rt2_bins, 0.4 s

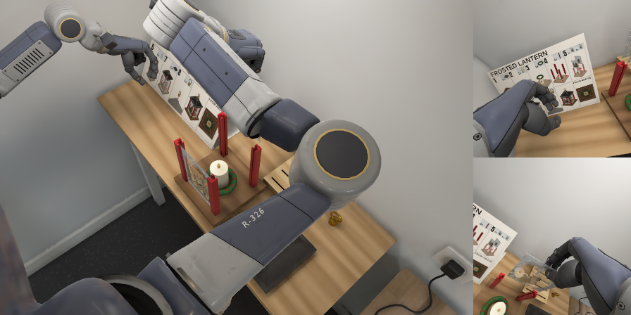R 543 46 399, 11 -2 -99, 98 -15 12, 0, tips 15 41 124, 24 53 125, 6 53 125, -10 43 56, -22 42 51. L 496 331 244, 1 -26 -97, -100 -3 0, 18, tips 15 -31 124, 24 -64 125, 7 -63 125, -10 -40 66, -22 -39 60. Base. Camera 138 -306 900, 42 36 -83, 67 -74 1

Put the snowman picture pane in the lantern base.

0 128 129 122 129 129 122 254 128 128 128 128 128 128 128 128 128 128 128 128 128 128 128 128 128 128 128 128 128 208 128 128 128 128 128 128 128 128 128 128 128 128 128 128 128 128 128 128
